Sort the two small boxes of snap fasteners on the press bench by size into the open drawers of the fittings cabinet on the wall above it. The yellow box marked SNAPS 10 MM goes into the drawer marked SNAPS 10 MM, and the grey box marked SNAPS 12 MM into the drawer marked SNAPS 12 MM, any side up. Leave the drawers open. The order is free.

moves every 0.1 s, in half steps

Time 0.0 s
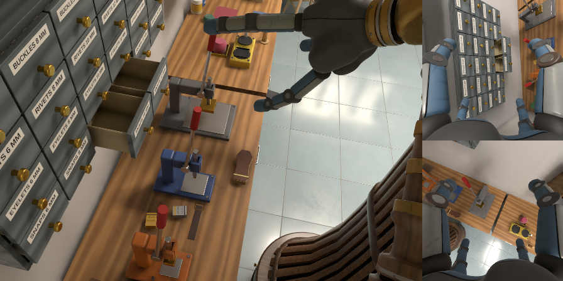C551 R562648582436576491538541583196t500390679i609500679m500609679r391500679e664673551 L525585371440555557580542543196t500610679i610500679m500390679r390500679e553609249

R502498496 L502500496
Li503500499r497500499
Li513500495r487500495
Li523500489r477500489
Li529500483r471500483
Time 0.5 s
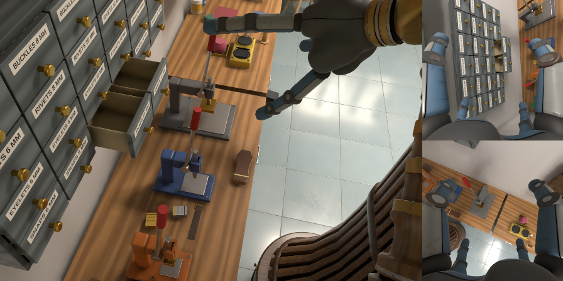C551 R562648582436576491538542583196t500390679i609500679m500609679r391500679e664673551 L525585371440556557580542543196t500610679i628500671m500390679r372500671e552609249

Li522500484r478500484
Li511500491r489500491
Li505500496r495500496
hold
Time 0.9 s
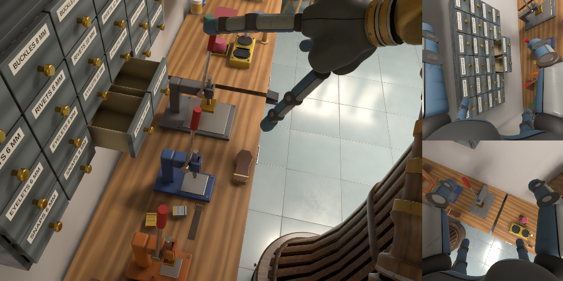C551 R562648582436576491538542583196t500390679i609500679m500609679r391500679e664673551 L525585371440556557580542543196t500610679i643500661m500390679r357500661e552609249

hold
R502500496 L504502496i502500498r498500498
R502508496e498512502 L505510494e498514502
R502522496e498524502 L503522494i501500499r499500499e498528502
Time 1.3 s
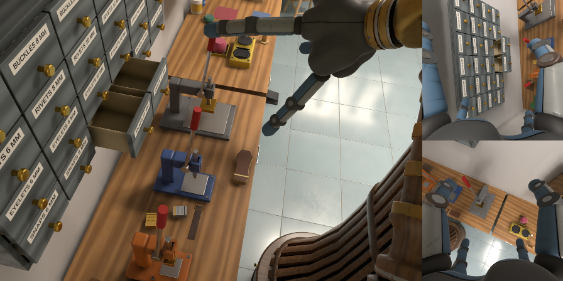C551 R562650582436576491538542583196t500390679i609500679m500609679r391500679e664674551 L525587371440556557580542543196t500610679i645500658m500390679r355500658e552610249

R502532496e498534502 L502534496e498538502
R502540496e498542500 L502542498e498544500
R502550496e498550496 L502552496e500552500
R502548496e496548496 L503550494e500552498
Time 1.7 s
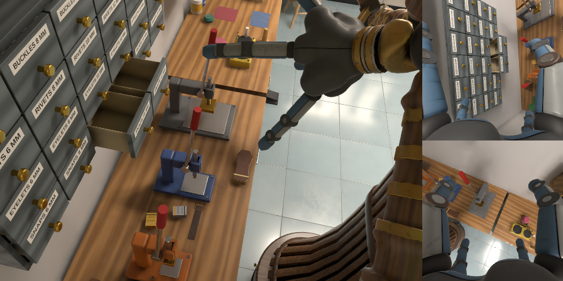C551 R562659582436576491538542583196t500390679i609500679m500609679r391500679e665683551 L525596371440556557580542543196t500610679i646500658m500390679r354500658e552620249

R502538496e496540500 L503540494e500544500
R502534496e498538502 L502536496e498540502
R502538498e498540502 L504538496e498542502
R502540498e498542502 L504540496e498544502
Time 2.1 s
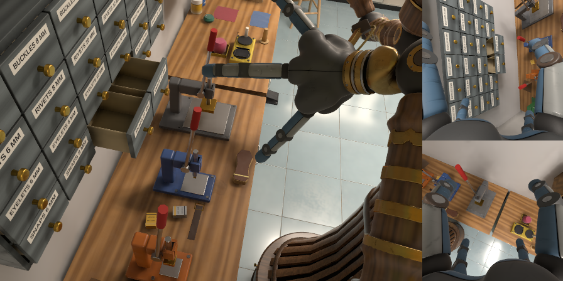C551 R562669582436576491538542583196t500390679i609500679m500609679r391500679e664692551 L525607371440555557580542543196t500610679i646500658m500390679r354500658e553629249

R502542496e498544500 L502544496e498548502
R502538496e498540500 L502540496e498544502
R502534496e498536502 L502536496e498538502
R502536496e498538502 L502538496e500540500
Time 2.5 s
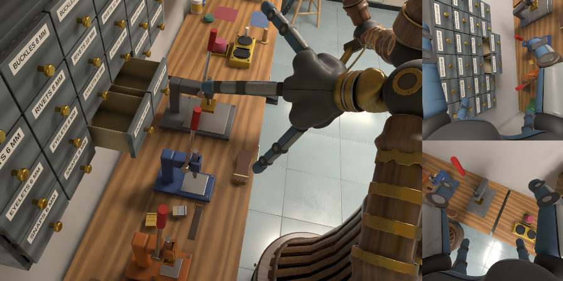C551 R562678582436576491538542583196t500390679i609500679m500609679r391500679e664701551 L525616371440556557580542543196t500610679i646500658m500390679r354500658e552638249

R504538496e498542502 L502540496e500544500
R502540498e498544502 L502542496e498546502
R502542498e496544500 L502544496e498548502
R502540496e498540500 L502540496e498544502
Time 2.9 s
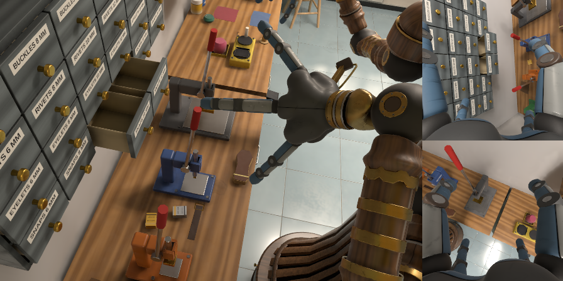C551 R562688582436576491538542583196t500390679i609500679m500609679r391500679e664711551 L525625371440556557580542543196t500610679i646500658m500390679r354500658e553647249

R502534496e498536502 L502534496e498538502
R502526496e497530506 L504528496e498532502
R502516496e497520506 L504518496e498522502
Re498508504
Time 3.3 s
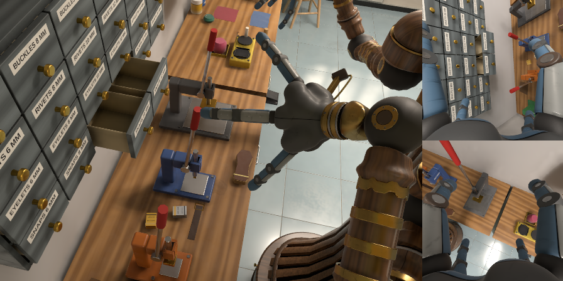C551 R562693582436576491538542583196t500390679i609500679m500609679r391500679e664717551 L525630371440555557580542543196t500610679i646500658m500390679r354500658e552654249

hold
hold
L502504496t500499500m500501500
L498512498500498498500t500494500m500506500
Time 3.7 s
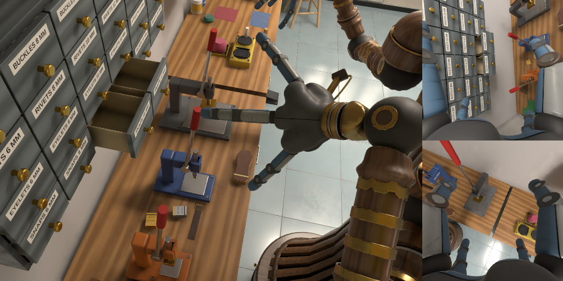C551 R562693582436576491538542583196t500390679i609500679m500609679r391500679e664717552 L525631371440556557580542543196t500609679i646500658m500391679r354500658e552654249

L492524501499496494500t500488500m500512500
L485538507497492490500t500489500m500512500
L481550510495490487500t500491500m500511500
L475562512496488484500t500494500m500511500
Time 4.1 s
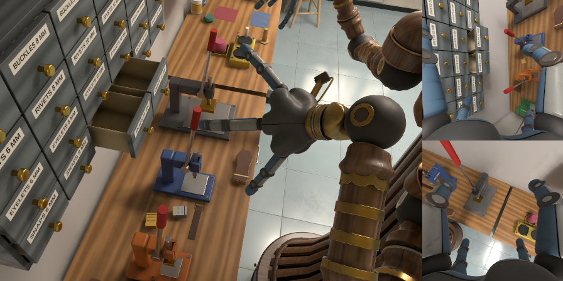C551 R562693582436576491538542583196t500390679i609500679m500609679r391500679e664717552 L521640374441562552580536547169t500595679i646500658m500406679r354500658e551654251

L473572514494486481500t500495500m500511500
L472576516494484483500t500495500m500511500
L472576516496484484500t500493500m500511500
L475576514498484484500t500492500m500511500
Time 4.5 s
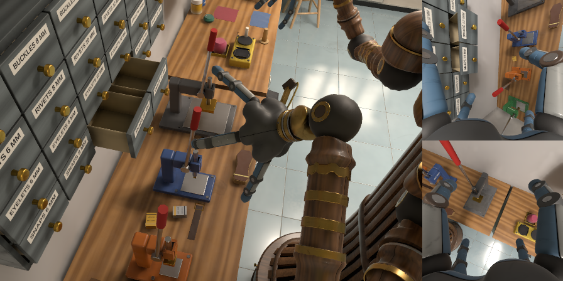C551 R562693582436576491538542583196t500390679i609500679m500609679r391500679e664718552 L514658377445572543579527556147t500587679i646500658m500421679r354500658e547654254

L475578514497482486500t500492500m500512500e471518527
L477578514497482488500t500492500m500512500
L477578514499484488500t500492500m500512500
L479580514499484490500t500492500m500512500
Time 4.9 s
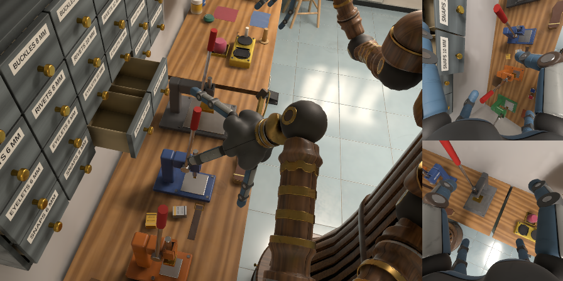C551 R562693582436576491538542583196t500390679i609500679m500609679r391500679e664718551 L508675381448578535573520565122t500576679i646500658m500435679r354500658e541659259

L479580512501484490500t500492500m500512500
L479580512501484490500t500491500m500512500
L479580512503484490500t500489500m500513500
L481580512503484492500t500488500m500513500
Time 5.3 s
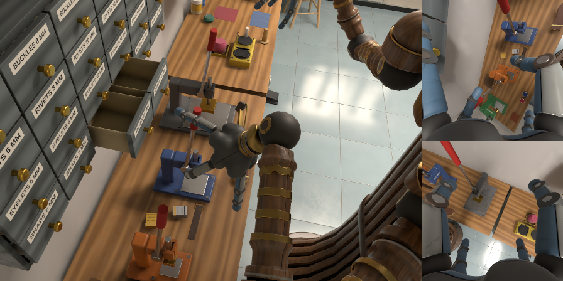C551 R562693582436576491538542583196t500390679i609500679m500609679r391500679e665718551 L504691384450581530567515573098t500566679i646500658m500448679r354500658e537666263

L481580512503484492500t500488500m500511500e484550523
L481580514505484492500t500487500m500506500e486556525
L479578514505484492500t500487500m500504500e488556523
L479578512505484490500t500487500
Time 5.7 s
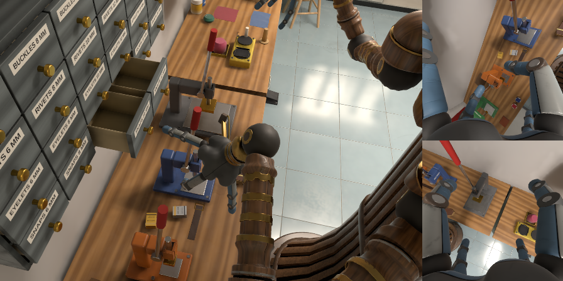C551 R562693582436576491538542583196t500390679i609500679m500609679r391500679e665718551 L498711388452584525557508582068t500547679i646500658m500459679r354500658e535677268

L477580514505482490500t500494497i498500502m500511496r502500502
L477580514505482490500t500498500i500500499m500500499r500500499
L477578514505484490500t500499500
L477578514505484490500i501500499m500495502r499500499
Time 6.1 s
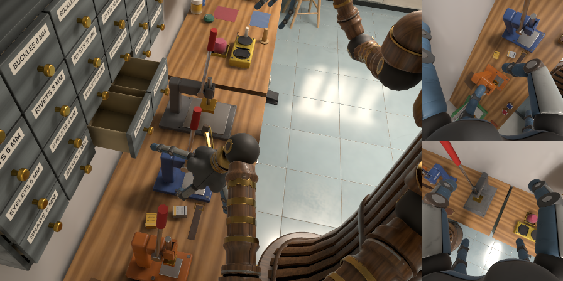C551 R562693582436576491538542583196t500390679i609500679m500609679r391500679e665718552 L493729391455587522546501589062t500542679i645500658m500461678r355500658e533688273

L474578516505484488500e497554530
L472578516503482488500e495552534
L472578516503482488500e495548534
L472576516503484488500e497546534
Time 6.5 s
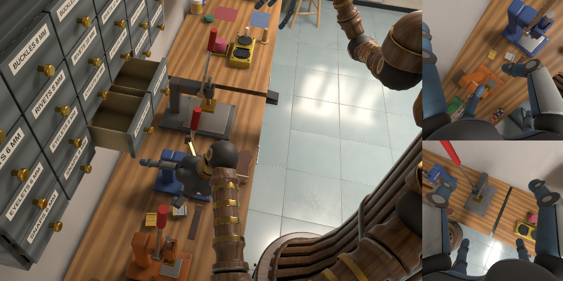C551 R562693582436576491538542583196t500390679i609500679m500609679r391500679e665718551 L486747395461590519533495594063t500541679i646500658m500459679r354500658e532699280

L472576516503484486500
L471576513501482484500
L471576513501482484500
L473576514499484484500
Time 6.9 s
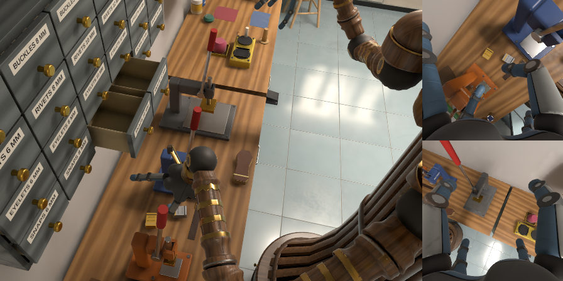C551 R562693582436576491538542583196t500390679i609500679m500609679r391500679e665718551 L480765399471594515520491598063t500541679i646500658m500459679r354500658e531707287

L476578516499484484500
L478576520498484482500e491534557
L484576525496484482500
L491576531494484481500
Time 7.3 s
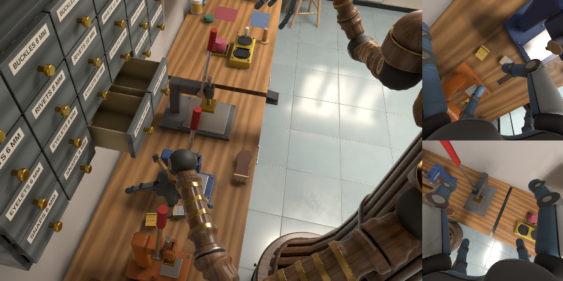C551 R562693582436576491538541583196t500390679i609500679m500609679r391500679e665718551 L475782404484598509506492599063t500541679i646500658m500459679r354500658e529714299

L499576534494486481500
L503574536494488483500
L507572535493490485500
L508564527493492489500
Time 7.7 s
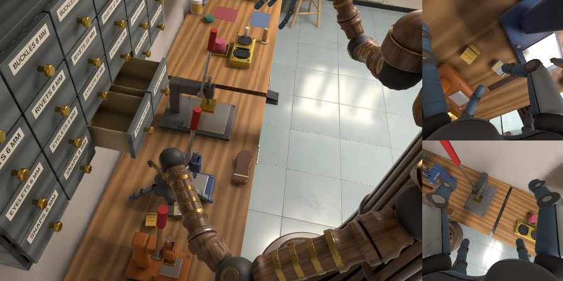C551 R562693582436576491538541583196t500390679i609500679m500609679r391500679e665718551 L476797411495600503497496600063t500541679i646500658m500459679r354500658e526718315

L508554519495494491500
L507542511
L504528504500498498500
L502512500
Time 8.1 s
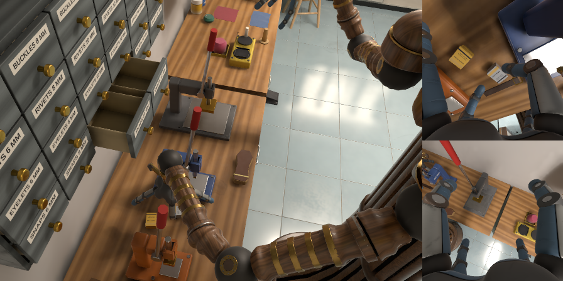C551 R562693582436576491538542583196t500390679i609500679m500609679r391500679e665718551 L477807414501600500494500600063t500541679i646500658m500459679r354500658e527721323

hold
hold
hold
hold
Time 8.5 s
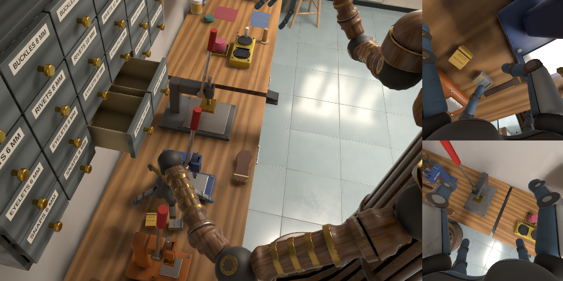C551 R562693582436576491538542583196t500390679i609500679m500609679r391500679e665718551 L477807415500600501494499600063t500541679i646500658m500459679r354500658e527721323

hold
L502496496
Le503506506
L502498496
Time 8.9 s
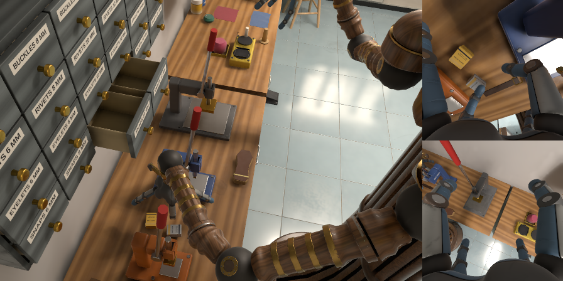C551 R562693582436576491538542583196t500390679i609500679m500609679r391500679e665718551 L477807414500600501494499600063t500541679i646500658m500459679r354500658e527721323

hold
hold
L499500484
L497504468500500502500
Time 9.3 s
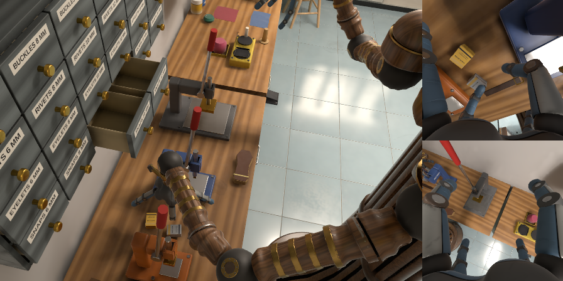C551 R562693583436576491538542583196t500390679i609500679m500609679r391500679e665718551 L477808412500600501494499600063t500541679i646500658m500459679r354500658e528722322

L497508451500500504500
L496512439500502504500
L492512431500502504500
L492514435500500504500
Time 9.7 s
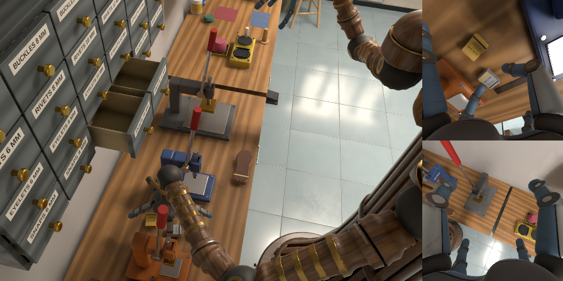C551 R562693582436576491538542583196t500390679i609500679m500609679r391500679e665718551 L475810399497600500495500600063t500541679i646500658m500459679r354500658e530723312

L495520451
L499526470500500502500
L499530486
L501532494t500498500m500503500
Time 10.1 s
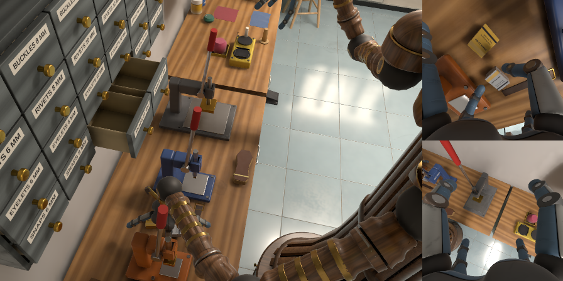C551 R562693582436576491538542583196t500390679i609500679m500609679r391500679e665718551 L474816394495600500495499600063t500541679i646500658m500459679r354500658e533725307

L502528496t500496500m500505500
L502520496t500496500m500505500
L502510496t500496501m500504500
Lt500498499i499500501m500505498r501500501
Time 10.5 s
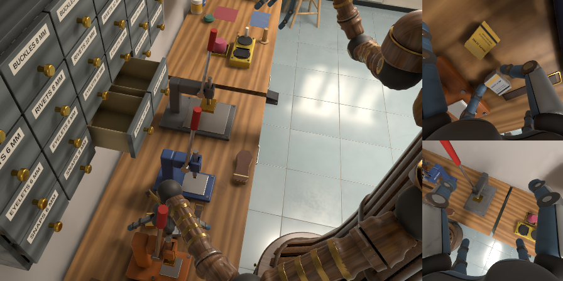C551 R562693582436576491538542583196t500390679i609500679m500609679r391500679e665718551 L474821394496600500495500600052t500536679i646500658m500465679r354500658e534726308

Lt500499500i501500500m500501500r499500500
Lt500497499i499500501m500504499r501500501
Lt500496499i495500504m500505499r505500504
Lt500497500i500500499m500503500r500500499
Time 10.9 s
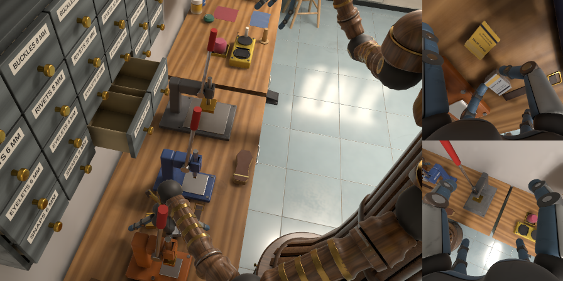C551 R562693582436576491538542583196t500390679i609500679m500609679r391500679e665718551 L474821394495600500495500600044t500533678i640500662m500469678r360500663e534726308

Lt500497501m500503501
Lt500497501i506500494m500503501
Lt500496500m500504500r494500495
Lt500495500
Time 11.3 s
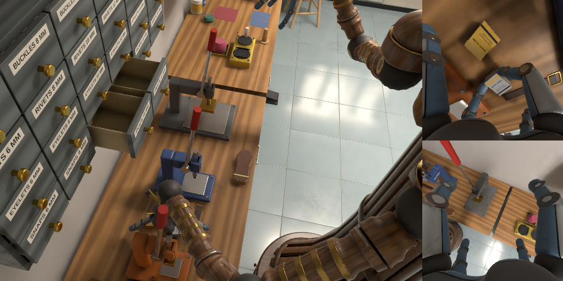C551 R562693582436576491538542583196t500390679i609500679m500609679r391500679e665718551 L474821394495600500495500600038t500530679i640500663m500472679r359500662e534726308

Lt500497499i505500496m500504498r496500497
L502496498t500498498i501500499m500506497r502500502
L500486498t500497498i499500501m500508497r505500504e497500506
L500472496i497500502m500506498r506500505e496496502
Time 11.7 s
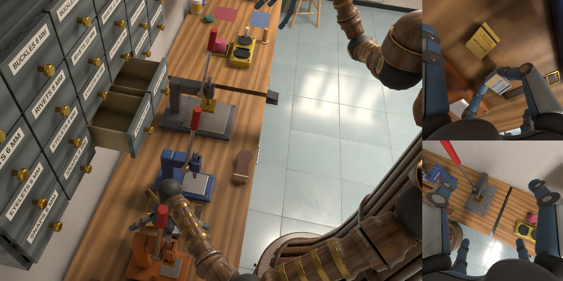C551 R562693582436576491538542583196t500390679i609500679m500609679r391500679e665718551 L474819394496600500495500600036t500529679i639500664m500473678r359500662e534726308

L502456496t500495499i498500501r506500504e492486495
L504442498i498500501r506500504e489480491
L508438499502500502500i495500504r506500504e491480487
L510442501501502506500t500496498i493500505r506500504e496484484
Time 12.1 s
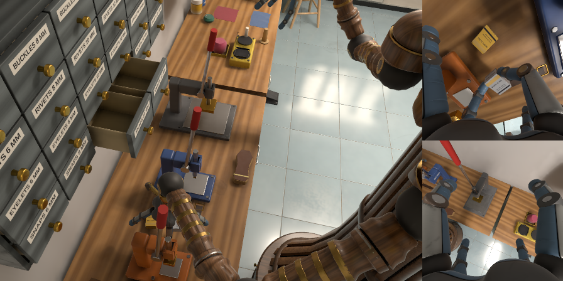C551 R562693582436576491538542583196t500390679i609500679m500609679r391500679e665718551 L475807394494600501495499600036t500528679i635500667m500473679r366500667e533723304

L508454501501502506500i495500503
L508468501502500504500
L506482499i498500501r502500501
hold
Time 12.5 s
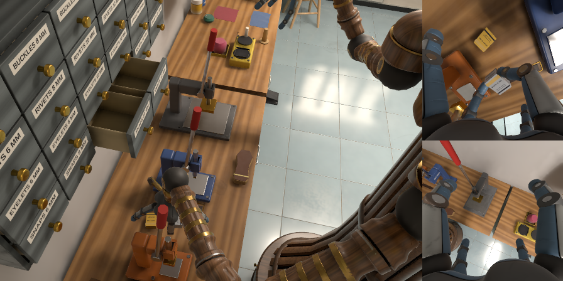C551 R562693582436576491538542583196t500390679i609500679m500609679r391500679e665718551 L476801394491600502495498600036t500528679i630500669m500473679r371500670e532721301

hold
hold
L506484501504500502500
L514466503505502507500
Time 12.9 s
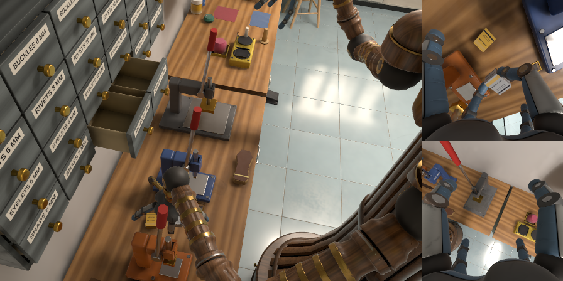C551 R562693582436576491538542583196t500390679i609500679m500609679r391500679e665718551 L477799395489599503496496600036t500528679i629500670m500473679r371500670e533721301

L522446504507502513500
L530430505508502517500
L535414507510504519500
L539404512510504521500e507488471
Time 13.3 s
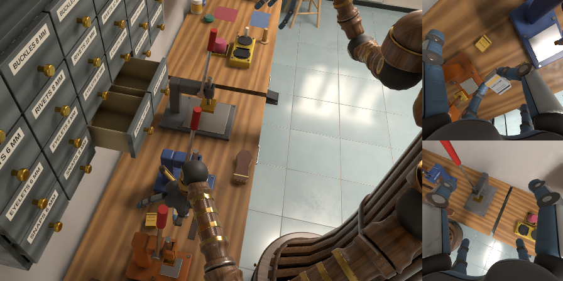C551 R562693582436576491538542583196t500390679i609500679m500609679r391500679e665718551 L483782397476597510499489599036t500528679i629500670m500473679r371500670e535718292

L539400514510504521500e504488476
L537400512508504521500e500482482
L537400512508504519500
L537400513508502517500
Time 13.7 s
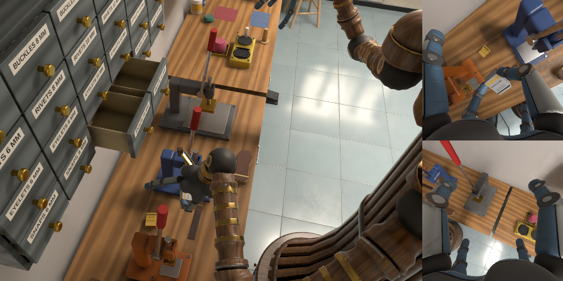C551 R562693582436576491538542583196t500390679i609500679m500609679r391500679e665717551 L490760401462591517504483598036t500528679i629500670m500473679r371500670e535715287

L537400513506502517500
L535398513504504516500
L533398513505504514500e475466514
L533398513505504513500e474466522
